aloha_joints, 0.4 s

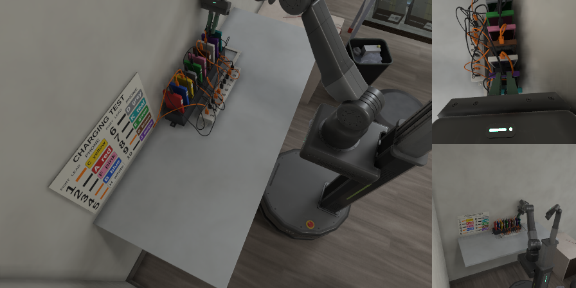R joints 17 58 34 29 97 -107, 711 -141 196, -1 51 -86, 100 3 1, 11. Torso joints 485. Base. Camera 276 705 991, 20 -41 -89, -90 -44 0
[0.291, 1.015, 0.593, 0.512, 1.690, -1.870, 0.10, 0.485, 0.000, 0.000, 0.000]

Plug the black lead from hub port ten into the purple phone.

[0.292, 1.030, 0.605, 0.513, 1.668, -1.884, 0.00, 0.485, 0.000, 0.000, 0.000]
